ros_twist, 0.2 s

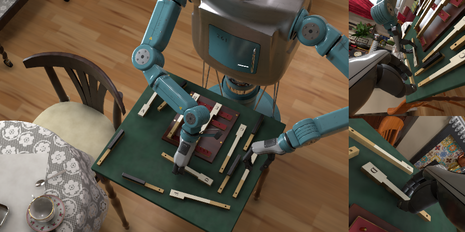R 561 31 818, 0 0 -100, 100 -6 0, 22, tips 15 28 124, 21 65 125, 4 65 125. L 481 262 915, 41 2 -91, -32 94 -13, 21, tips 15 -29 124, 21 -65 125, 4 -65 125. Base. Camera 1136 395 2406, -40 -27 -87, -50 87 -4

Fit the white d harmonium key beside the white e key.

right_twist: {linear: {x: 0.000, y: 0.000, z: 0.000}, angular: {x: 0.00, y: 0.00, z: 0.00}}
right_gripper: {position: 0.000}
right_thumb: {thumb_x: 0.000, thumb_y: 0.023, thumb_z: 0.000}
right_index: {index_x: 0.000, index_y: -0.023, index_z: 0.000}
right_middle: {middle_x: 0.000, middle_y: -0.018, middle_z: 0.000}
left_twist: {linear: {x: 0.000, y: 0.000, z: 0.000}, angular: {x: 0.00, y: 0.00, z: 0.00}}
left_gripper: {position: 0.022}
left_thumb: {thumb_x: 0.000, thumb_y: 0.000, thumb_z: 0.000}
left_index: {index_x: 0.000, index_y: 0.000, index_z: 0.000}
left_middle: {middle_x: 0.000, middle_y: 0.000, middle_z: 0.000}
cmd_vel: {linear: {x: 0.000, y: 0.000}, angular: {z: 0.00}}
